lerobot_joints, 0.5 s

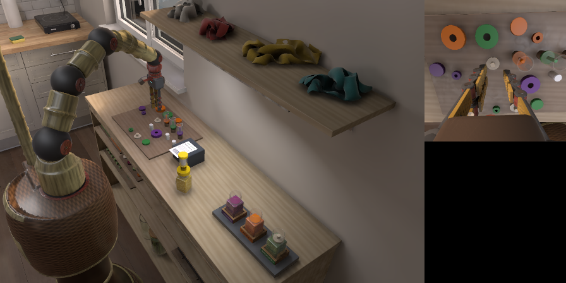R joints -30 38 24 64 0 55 31, 652 365 116, -1 0 -100, -1 -100 0, 32. Torso joints 272. Base. Camera -130 -1107 1112, 50 63 -60, 79 -61 2
{"j1.pos": -30.3, "j2.pos": 37.7, "j3.pos": 23.6, "j4.pos": 63.6, "j5.pos": 0.3, "j6.pos": 55.2, "j7.pos": 30.8, "grip.pos": 25, "t1.pos": 272.2, "forward.pos": 0.0, "left.pos": 0.0, "turn_left.pos": 0.0}

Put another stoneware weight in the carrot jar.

{"j1.pos": -30.7, "j2.pos": 40.7, "j3.pos": 24.7, "j4.pos": 62.6, "j5.pos": 0.5, "j6.pos": 51.8, "j7.pos": 30.9, "grip.pos": 25, "t1.pos": 272.3, "forward.pos": 0.2, "left.pos": 0.0, "turn_left.pos": 0.0}
